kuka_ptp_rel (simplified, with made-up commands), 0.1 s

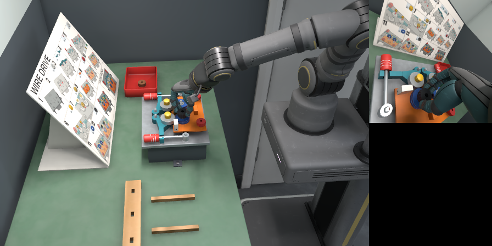R joints 82 -32 89 119 0 42 62, 448 43 942, 0 1 -100, 65 -76 0, 21, tips 11 21 104, 21 55 106, 6 56 105. Torso joints 485. Base. Camera 507 832 1583, -6 -75 -66, -100 8 0

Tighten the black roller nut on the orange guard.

PTP_REL {A1 5.86, A2 -4.26, A3 1.97, A4 -6.40, A5 3.49, A6 9.66, A7 7.49}
GRIP(6.4)
